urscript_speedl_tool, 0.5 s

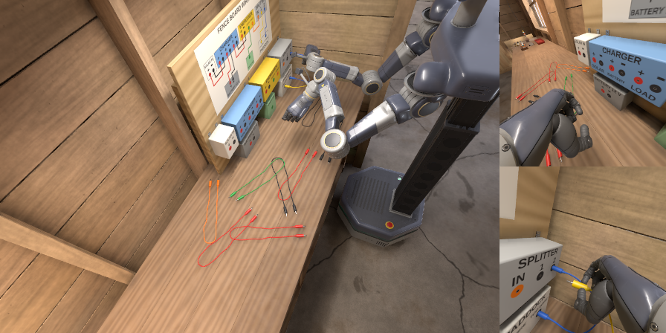R 163 841 1286, -23 79 56, 35 -48 81, 1, tips 18 34 106, 19 57 108, 6 45 63, -10 43 56, -22 42 51. L 43 868 887, -32 90 29, 68 0 73, 11, tips 17 -29 106, 18 -66 108, 6 -44 74, -10 -40 66, -21 -39 60. Base. Camera 1047, -13 81 58, 99 16 0

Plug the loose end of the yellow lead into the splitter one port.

speedl(in_tool([0.068, -0.010, 0.069, -0.05, -0.04, 0.05]), a=5) # right
rq_move(254) # right
set_thumb([0.001, 0.013, -0.008]) # right
set_index([0.002, -0.012, -0.007]) # right
set_middle([0.000, 0.000, 0.000]) # right
set_ring([0.000, 0.000, 0.000]) # right
set_little([0.000, 0.000, 0.000]) # right
speedl(in_tool([0.000, 0.000, 0.000, 0.00, 0.00, 0.00]), a=5) # left
rq_move(225) # left
set_thumb([0.000, 0.000, 0.000]) # left
set_index([0.000, 0.000, 0.000]) # left
set_middle([0.000, 0.000, 0.000]) # left
set_ring([0.000, 0.000, 0.000]) # left
set_little([0.000, 0.000, 0.000]) # left
set_base([0.000, 0.000, 0.000])
